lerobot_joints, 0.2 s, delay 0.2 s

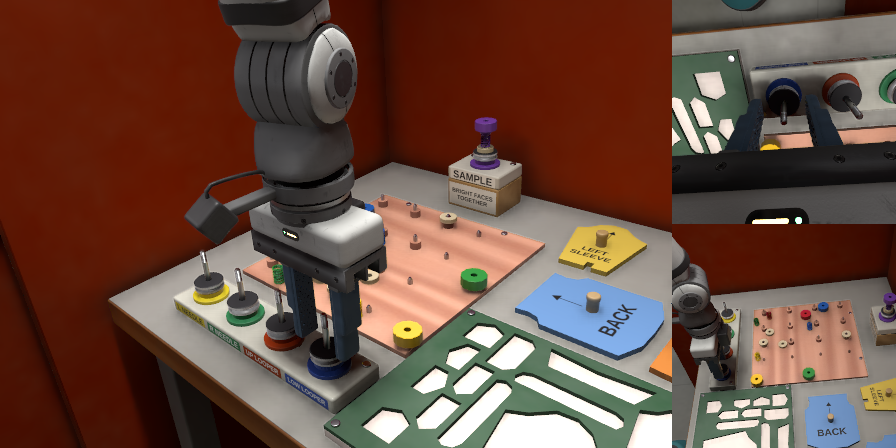R joints 17 30 134 1 16 14, 416 -107 49, 0 1 -100, 52 85 0, 41. Torso joints 526. Base. Camera 7 -243 368, 86 25 -45, 23 -97 -9
{"j1.pos": 16.9, "j2.pos": 30.1, "j3.pos": 133.8, "j4.pos": 0.9, "j5.pos": 16.3, "j6.pos": 13.8, "grip.pos": 37, "t1.pos": 525.8, "forward.pos": 0.0, "left.pos": 0.0, "turn_left.pos": 0.0}

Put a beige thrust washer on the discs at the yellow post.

{"j1.pos": 14.8, "j2.pos": 25.8, "j3.pos": 130.1, "j4.pos": 0.6, "j5.pos": 24.2, "j6.pos": 24.9, "grip.pos": 28, "t1.pos": 525.7, "forward.pos": 0.0, "left.pos": 0.0, "turn_left.pos": 0.0}
